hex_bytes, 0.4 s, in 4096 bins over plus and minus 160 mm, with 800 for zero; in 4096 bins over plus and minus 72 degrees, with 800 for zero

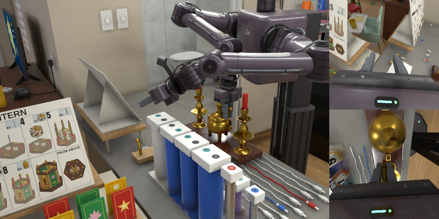R 233 563 1217, 0 100 0, 86 0 51, 12. L -79 394 1002, -69 53 49, 58 -1 82, 44. Base. Camera 733, -2 39 92, 100 5 0

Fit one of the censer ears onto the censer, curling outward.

81885A8417FF8017F3FF6800800800800800800990800800800
